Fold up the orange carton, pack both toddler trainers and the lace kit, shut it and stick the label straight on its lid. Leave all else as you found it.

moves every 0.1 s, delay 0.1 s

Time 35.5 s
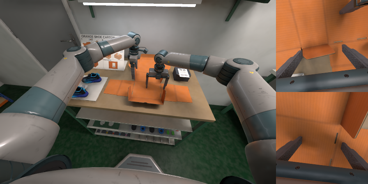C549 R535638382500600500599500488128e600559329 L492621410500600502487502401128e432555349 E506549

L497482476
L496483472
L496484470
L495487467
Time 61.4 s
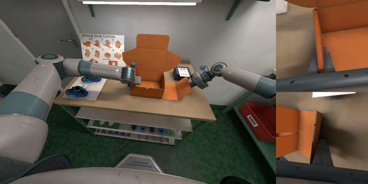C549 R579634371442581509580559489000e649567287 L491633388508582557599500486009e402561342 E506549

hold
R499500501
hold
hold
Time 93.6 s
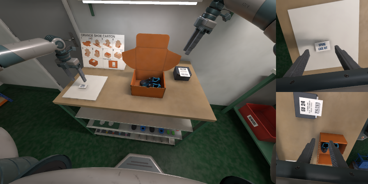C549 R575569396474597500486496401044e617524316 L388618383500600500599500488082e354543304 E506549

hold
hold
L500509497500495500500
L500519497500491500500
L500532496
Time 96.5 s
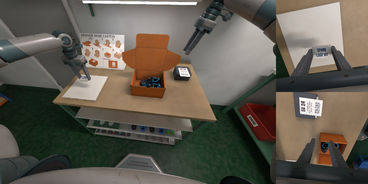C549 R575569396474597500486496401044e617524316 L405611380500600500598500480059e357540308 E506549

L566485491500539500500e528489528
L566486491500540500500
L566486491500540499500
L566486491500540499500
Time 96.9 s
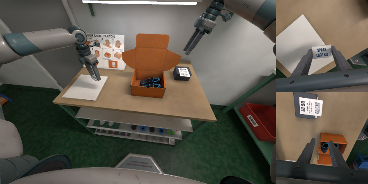C549 R575569396474597500486496401044e617524316 L428607378499600500579501438059e365537317 E506549

L566488494500540499500
L567490496500539500500e544493532
L567493500500539500500e549494533
L567496502500539500500e552496532
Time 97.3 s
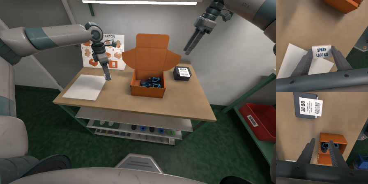C549 R575569396474597500486496401044e617524316 L450603376500600500542500409059e378534327 E506549

L567499505500540499500e553501530
L567500507500538499500e557504529
L568501509500528499500e561503527
L569501509501516499500e563502524
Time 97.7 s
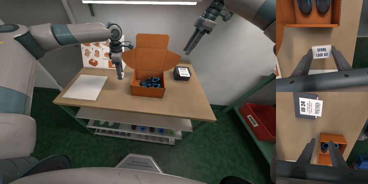C549 R575569396474597500486496401044e617524316 L472603378500600499498499400059e395533337 E506549

L570501509501507499500e565502521
L567501508e563503517
L547500505
L525500502
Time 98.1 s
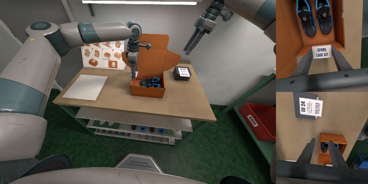C549 R575569395474597500486496401044e617524316 L496603381500600499488499401059e416533344 E506549

hold
hold
hold
hold
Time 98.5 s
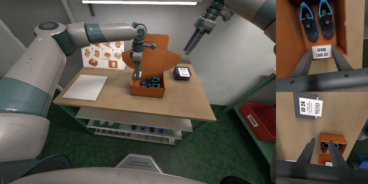C549 R575569395474597500486496401044e617524316 L500604382500600500488500401059e422534345 E506549

hold
L499499499
L498499499
L497499499
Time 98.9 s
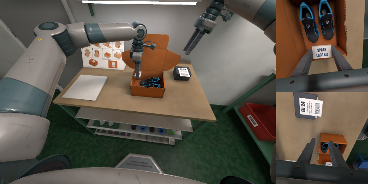C549 R575569395474597500486496401044e617524316 L499604382500600500488500401059e422534345 E506549

hold
hold
hold
L498520500
L497540501
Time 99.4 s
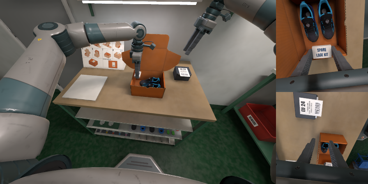C549 R575569395474597500486496401044e617524316 L499604382500600500488500401059e422534345 E506549

L494557501
L494561501501499500500e501534504
L495561499e502533503
L498556498501500500500e506531503
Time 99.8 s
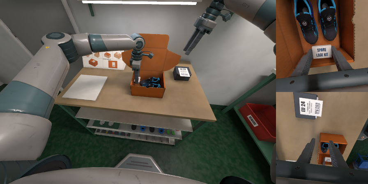C549 R575569395474597500486496401044e617524316 L498619383500600499488499401059e421543346 E506549

L502540498
L505522498500500500512
L505508499
hold
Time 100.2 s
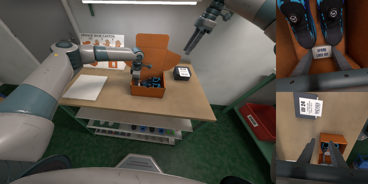C549 R575569395474597500486496401044e617524315 L498635382500600500488500401071e422551347 E506549

hold
hold
hold
L499478499
L499456499
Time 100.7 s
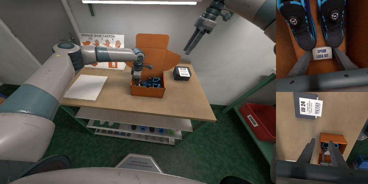C549 R575569395474597500486496401044e617524316 L499635383500600500489500401071e423551347 E506549

L499438499
L499435498e499465497
L497435499e499464496
L495436500500500500497e499464495
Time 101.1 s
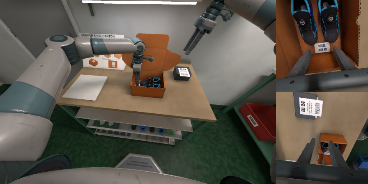C549 R575569395474597500486496401044e617524316 L499619382500600500489500401071e422543347 E506549

L487438503500500498500
L478442506499500496493
L467447509498500493500
L460453510498500491494
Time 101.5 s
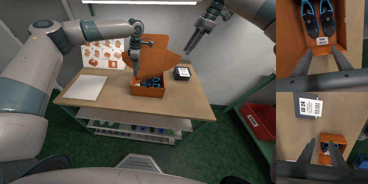C549 R575569395474596500486496401044e617524316 L495598384502600500488500401063e418531344 E506549

L456456511498500489500
L456457511497500489494e461494485
L456457512497500488500e466493486
L458458514497500489494
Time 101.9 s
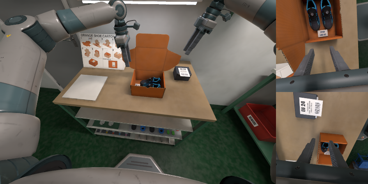C549 R575569395474597500486496401044e617524316 L482583387514599498488499401051e404528340 E506549

L462463524498500491500
L468470535
L481484548500500497500
L494496553
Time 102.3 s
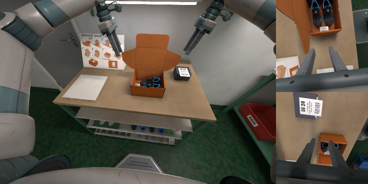C549 R575569396474597500486496401044e617524316 L469570395525597495488498401045e398526337 E506549

L502503540
hold
L501501505
hold
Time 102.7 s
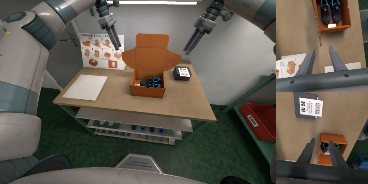C549 R575570395474597500486496401044e617524315 L467569409526596494488497401045e409526340 E506549

hold
hold
hold
hold
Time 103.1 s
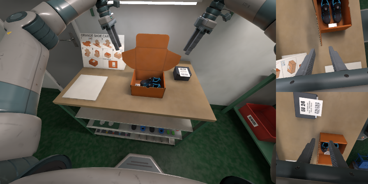C549 R575569395474597500486496401044e617524316 L467569410526596495488498401045e410526341 E506549

L501500499
hold
hold
hold
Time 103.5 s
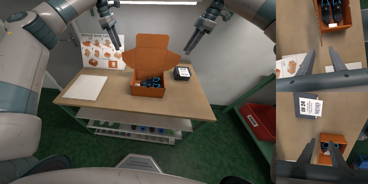C549 R575569395474597500486496401044e617524316 L467569410526597495488498401045e410526341 E506549

R491511503501499500500 L508512497500499500500e505504503
R482523506502498500500 L515524496
R477535506 L520536495
R479537504501498500500e493517510 L519537496
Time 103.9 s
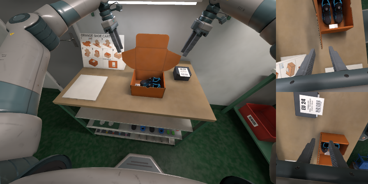C549 R572574397474597501487497401044e617525317 L470574410525597495489498401045e410527341 E506549

R485527501 L513527497
L507513497
hold
R500499498500500500460 L500499497500500500460
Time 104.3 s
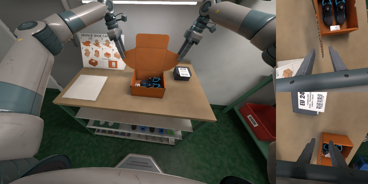C549 R567583397474597501489498401044e616529318 L475583409525597495489498401045e410532342 E506549

R500499499500500500460 L499499498500500500460
R500500499500500500460 L500499499500500500464
R499499499500500500486
hold
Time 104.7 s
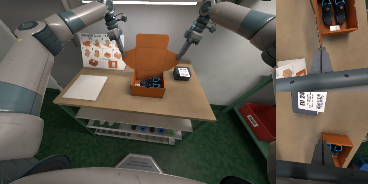C549 R567583398474597501488498401002e616530318 L475583409525597495489498401002e410533342 E506549

hold
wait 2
R497499491500511500500 L500499491500489500500
R495499483501522499500 L500499483500478501500
R493499477501530499500 L501499476501469501500e471495489
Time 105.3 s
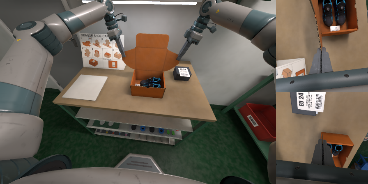C549 R567583397474597502482497402002e616529317 L474583408526597497495498400002e409532342 E506549

R490499475501533499500 L503499474501467501500e473493488
R488499477500533500500 L506499475500467501500e481490490
R486499479500533500500 L508499477499467500500e487490492
R485499480499533500500 L510499477499467500500
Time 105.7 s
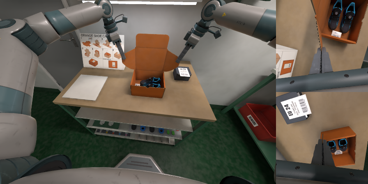C549 R564583389478597513447499415002e626527310 L476583400524597508532500405002e398530338 E506549

R483499481500533500500 L512499477499467500500
R481499483500533500500e495483498 L514499479500468500500
R480499485500533499500 L516499480500468500500
R479499487500533500500 L517499482499468500500
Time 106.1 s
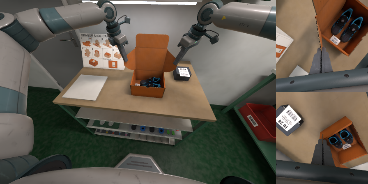C549 R559583384485597521419500442002e627522307 L479583393519597517566500425002e395526335 E506549

R478499488499533500500 L519499484499468500500e520485504
R477499491500533500500 L520499486500468500500
R477499493500533500500 L521499487500468500500
R476499495500533500500 L522500489500468500500
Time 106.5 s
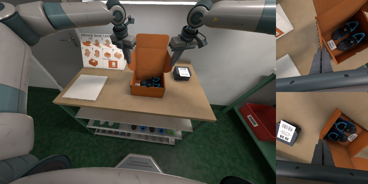C549 R551582380494597525402500478002e622515309 L486583388511597523590500456002e400520336 E506549

R477500497501532500500 L522500491501469500500
R481502495504525500500 L518502490504476499500
R487505492508516499500 L511506489508484498500
R493511487514508499500e499493497 L504511485514492498500e497496498
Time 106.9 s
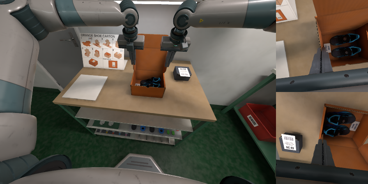C549 R544583379503596528401500513002e613510313 L492583385503596528599501489002e410516338 E506549

R496515483518503498500 L500515482518497497500e489498496
R498518481521501497500 L498519481521500497500
R499520481522499497500 L497521482522501498500
R499522483522499496500 L497523484523502498500
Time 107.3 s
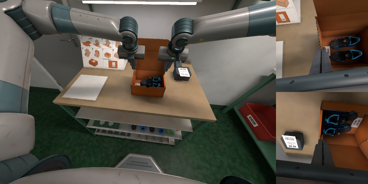C549 R543588374507587549401499517002e614508311 L493588380504587549600499493002e407515337 E506549

R499523484522498496500 L496524485522502498500
R499523486520498496500 L496524487521502499500
R499522489520498496500e489528519 L497523489520502499500
R500522491519499497500e484532521 L498523491520501499500
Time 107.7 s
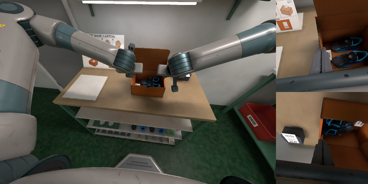C549 R543596369509570570401499514002e614514314 L492596376508570571599499490002e407521339 E506549

R500521492518499497500e483532521 L498522492518501498500
R499514494513500498500e487525516 L499515494513501499500
L499508496
R499501498
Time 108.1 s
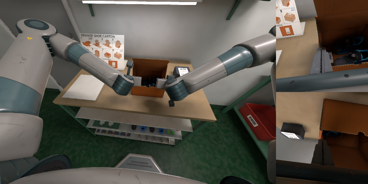C549 R543603367510554583401499513002e609524321 L491603374510554583599500488002e411531343 E506549

hold
hold
hold
hold
L500500499500500500520
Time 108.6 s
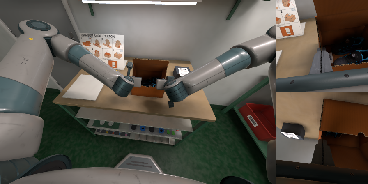C549 R543603367510554583401499513002e609525322 L491603374510554583599500488002e412532343 E506549

hold
L500500499
hold
L499498498498500500500
L497492489490500501500e491481494
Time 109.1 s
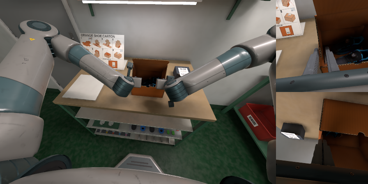C549 R543603367510555583401499513002e609525321 L491603374510554583599500488022e412532343 E506549

L495484479480500503500e485464487
L494477470473500504500e480454482
L493474468471502505500
L488468478477511508500
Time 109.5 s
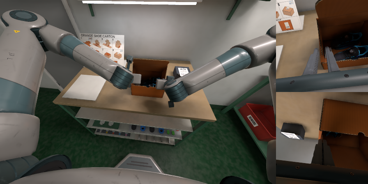C549 R543603367510555583401499513002e609525321 L490600368508568573599501489022e408523340 E506549

L483462492484521511500
L480458504490528513500
R499499499500500500500 L481455510492531514500
L486455515493532514500
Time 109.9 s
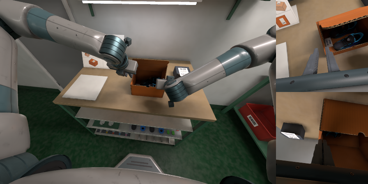C549 R543603367510555583401499513002e609525321 L485588364510583554595508470022e396511331 E506549

L492455519494532515500
L498457522494532515500
L503459524494532515508e512486500
L512462524494533514500
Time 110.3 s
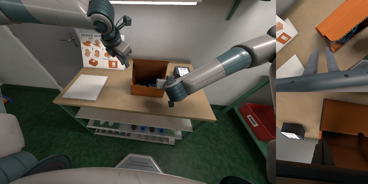C549 R543603367510555583401499513002e609525321 L481573370514589542575519436022e390506324 E506549

L522466522494533514513
L534477516495533515500
L543487510495532515514
L548494505495532515500
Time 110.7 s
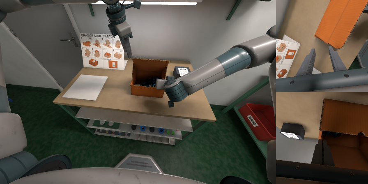C549 R543603367510555583401499513002e609525321 L487562378512595530542522412043e400502328 E506549

L549496504495531514515e567499519
L550498503495529513500e569500516
L549498503496525511500e567501512
L536499501498516507500
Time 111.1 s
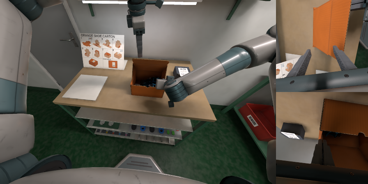C549 R543603367510555583401499513002e609525321 L504560380505598520503520402072e422501334 E506549

L519499500
hold
hold
hold
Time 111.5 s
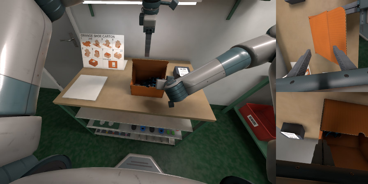C549 R542603367510555583401499512002e608525321 L513561381501599517488517402072e433501336 E506549

hold
hold
hold
L498498498
hold
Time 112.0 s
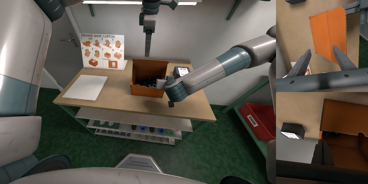C549 R542603367510555583401499512002e609525321 L513560381502598517488518402072e433501336 E506549

hold
hold
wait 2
Re502502498 Le503505500
Re502503496 L499498499e504508499
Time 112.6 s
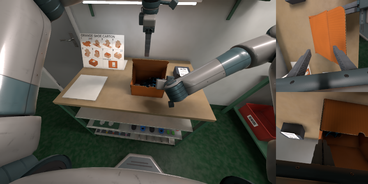C549 R543603367510555583401499512002e609525321 L512560381502598517489518402072e433501336 E506549

R500498500e503504494 Le505511497
Re504505493 Le506513497
Re505505492 L500499499e506514496
R500499499e504506492 Le506514496
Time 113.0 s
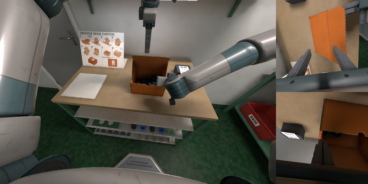C549 R543598367510555583401499512002e610520320 L512555381502598517488517402072e434498335 E506549

Re503507493 Le506513497
R499500499e502507495 L499500499e505512498
Le504509499
L499499499
